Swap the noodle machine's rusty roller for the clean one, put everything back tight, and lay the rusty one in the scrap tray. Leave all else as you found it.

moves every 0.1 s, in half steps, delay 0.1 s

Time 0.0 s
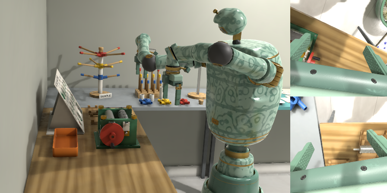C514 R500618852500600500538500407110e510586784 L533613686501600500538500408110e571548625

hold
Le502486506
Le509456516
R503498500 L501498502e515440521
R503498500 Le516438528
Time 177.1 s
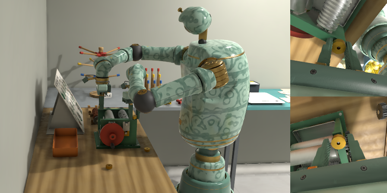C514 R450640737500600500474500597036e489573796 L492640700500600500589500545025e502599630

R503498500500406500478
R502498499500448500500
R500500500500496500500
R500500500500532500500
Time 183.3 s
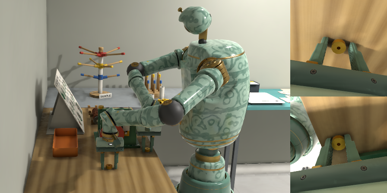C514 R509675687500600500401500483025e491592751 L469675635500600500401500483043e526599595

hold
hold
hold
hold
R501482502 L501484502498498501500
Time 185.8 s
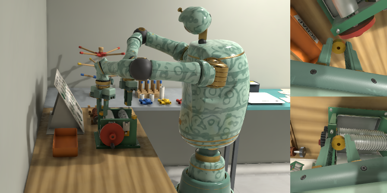C514 R483634740500600499548499412025e496552805 L455634690500600500585500447025e497567631

L500498503500494500500
hold
hold
hold
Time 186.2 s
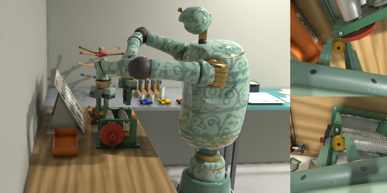C514 R482634741500600499554499416025e497551807 L455634691500600500588500452025e497567633

R504500502 L502502503
R507502502 L505504506
R508504504 L506504508
R509504506 L506502508
R509504506 L506502508
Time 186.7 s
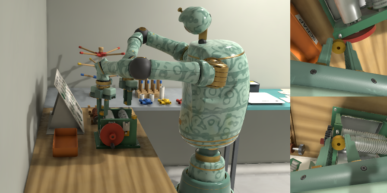C514 R483634742500600499554499416025e497552808 L456634692500600500587500452025e497567634

R508504504 L506504505
R508504504 L506504505
R508504504 L505504506
R507506502 L504506505
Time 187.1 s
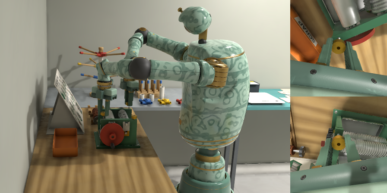C514 R484635743500600499554499416025e498552809 L457635694500600500588500452025e497567635

R503510500 L501510502
R500510500 L502510499
R500510500 L502510499
R500510500501500502500 L501510502
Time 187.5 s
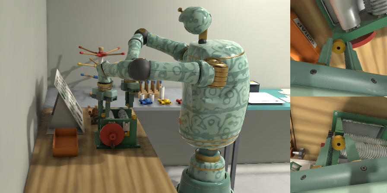C514 R485638743500600499554499416025e497554809 L457638694500600500587500452025e496569635

R500510500 L500510500
R500506500
hold
hold
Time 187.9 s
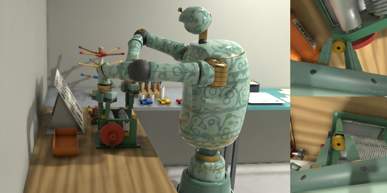C514 R485639743500600500554500416025e497554808 L457639694500600500587500452025e496570635

R500504500500508500500 L501502502500508500500
R500504500500524500500 L501502502500524500500
R500504500500556500500 L501502502500558500500
R500504500500588500500 L500502500500588500500
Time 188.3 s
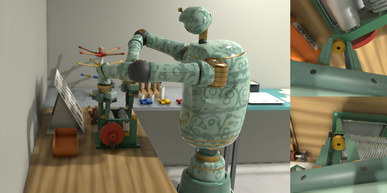C514 R485639743500600500543500410025e497554808 L457639694500600500581500441025e496570635

R500504500500604500500 L500502500500604500500
R498504501500608500500 L500502500500608500500
R500504503499608498500 L500502500500610500500
R500504503499608498500 L500502500498610501500
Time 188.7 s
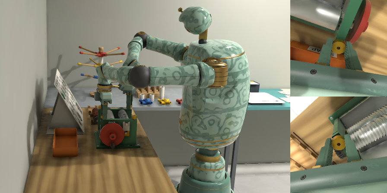C514 R485639743500600500470500405025e497558810 L457639694500600500519500402025e496575634

R500504503500608500500 L501502502498610501500
R500504503500608500500 L501502502500608500500
R500504503497610500500 L501502502500608500500
R500504503498608501500 L501502502498608501500
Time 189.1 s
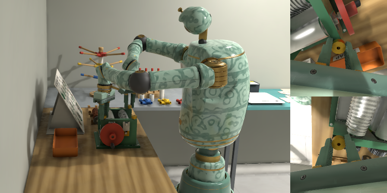C514 R485639743500600500411500454025e497562811 L457639694500600500443500418025e497580634

R501504504500608500500 L501502502498610501500
R501504504500608500500 L501502502498610501500
R502504503500608500500 L501502502498610501500
R502504503500608500500 L502502503498608501500
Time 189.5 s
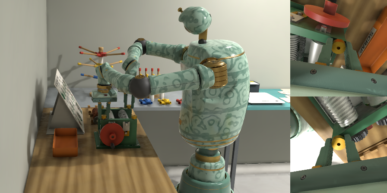C514 R485639743500600500404500529025e497567812 L457639694500600500402500483025e498585634

R502504503499610498500 L502502503498610501500
R502504503497608500500 L502502503500610500500
R502504503498608501500 L502500503501610502500
R502504503500610500500 L502500503501608502500e508532507
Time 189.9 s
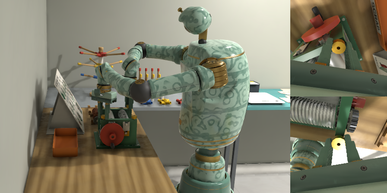C514 R485639743500600500453500588025e497573814 L457639694500600500419500558025e498590636

R504504502499610498500 L502500503500608500500
R504504502499608498500 L502500503500610500500
R504504502499606498500 L504500502501610502500
R504504502499608498500 L504500502501610502500
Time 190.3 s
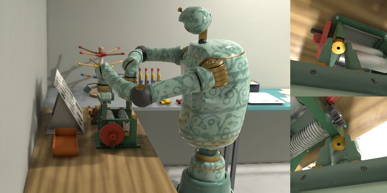C514 R485639743500600500530500595025e498578814 L457639694500600500484500599025e499595637

R504504502499608498500 L504500502500608500500
R504504502499608498500 L504500502500610500500e508530514
R503502500497608500500 L504500502500610500500
R503502500497610500500 L503500500500610500500
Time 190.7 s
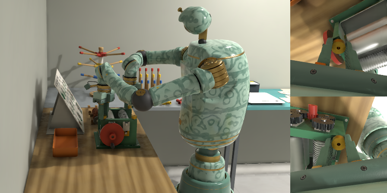C514 R485639743500600500588500547025e499584814 L457639694500600500559500581025e501600639

R503502500499610498500 L503500500500610500500
R503502500500602500500 L503500500500602500500
R503502500500564500500 L503500500500564500500
L503500500500524500500
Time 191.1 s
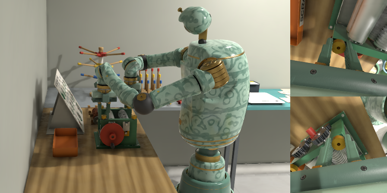C514 R485639743500600500597500475025e500590814 L457639695500600500598500520025e502604642

hold
R501502502500502500500
hold
R500498500500500500500 L502500499500500500500
